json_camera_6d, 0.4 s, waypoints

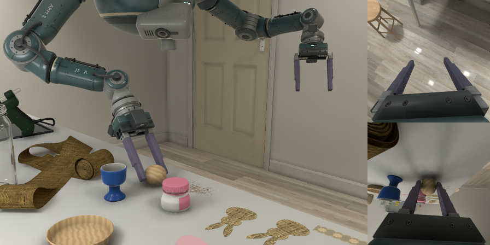R -66 107 804, 40 85 -35, 81 -14 58, 41. L 388 -106 1129, -8 95 -29, -98 -1 21, 80. Camera 311, 0 -97 -23
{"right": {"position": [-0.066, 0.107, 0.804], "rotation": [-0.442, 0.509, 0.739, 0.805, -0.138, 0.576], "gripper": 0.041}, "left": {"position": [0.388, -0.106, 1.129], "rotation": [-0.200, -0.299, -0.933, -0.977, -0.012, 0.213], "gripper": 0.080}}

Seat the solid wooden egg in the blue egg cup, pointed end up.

{"right": {"position": [-0.068, 0.037, 0.786], "rotation": [-0.783, 0.450, 0.429, 0.545, 0.163, 0.823], "gripper": 0.032}, "left": {"position": [0.388, -0.106, 1.129], "rotation": [-0.200, -0.299, -0.933, -0.977, -0.012, 0.213], "gripper": 0.080}}
